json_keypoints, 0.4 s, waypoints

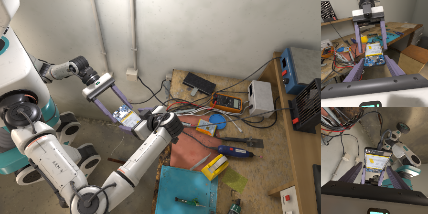R 352 -313 892, -15 67 -73, -98 -21 0, 94. L 338 -258 877, 19 -89 -41, -98 -21 1, 76. Camera 154 -689 1677, 35 39 -85, 80 -60 6
{"right": {"points": [369.0, -393.3, 979.8, 407.0, -300.7, 892.5, 296.0, -325.1, 892.4]}, "left": {"points": [315.4, -151.2, 926.1, 290.8, -268.3, 877.1, 384.9, -248.2, 876.2]}}

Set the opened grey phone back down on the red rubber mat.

{"right": {"points": [367.2, -392.2, 977.8, 385.9, -303.8, 890.5, 313.9, -319.5, 890.4]}, "left": {"points": [314.5, -149.9, 925.0, 294.9, -266.3, 876.8, 379.3, -248.2, 876.0]}}
